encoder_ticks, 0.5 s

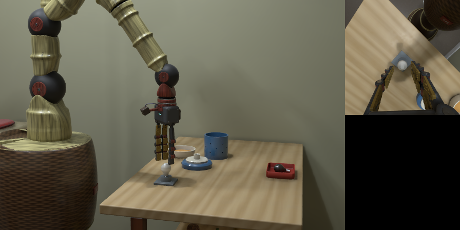R joints 10 -1 41 105 0 36 -45, 471 -78 974, -1 0 -100, -57 82 1, 54. Torso joints 267. Camera 635 -1709 1404, -9 98 -17, 100 9 0
2164,2038,2514,3237,2050,2453,1535,54,267

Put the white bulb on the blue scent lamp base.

2166,2068,2541,3230,2052,2399,1532,30,267
